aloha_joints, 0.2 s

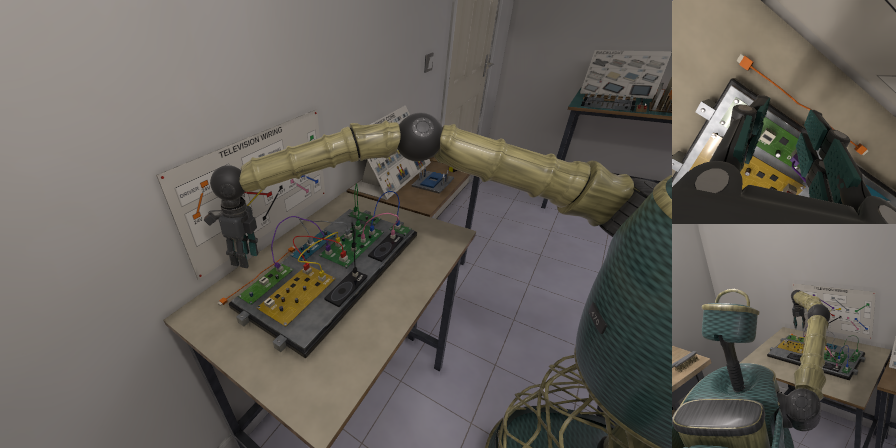R joints 110 10 45 44 132 76 28, 1032 -138 121, 6 0 -100, -11 -99 -1, 44. Torso joints 517. Base. Camera 584 549 718, 20 -81 -55, -98 -20 -7
[1.917, 0.175, 0.792, 0.761, 2.312, 1.333, 0.484, 0.39, 0.517, 0.000, 0.000, 0.000]

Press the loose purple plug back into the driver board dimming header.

[1.932, 0.212, 0.760, 0.799, 2.335, 1.353, 0.661, 0.39, 0.517, 0.000, 0.000, 0.001]
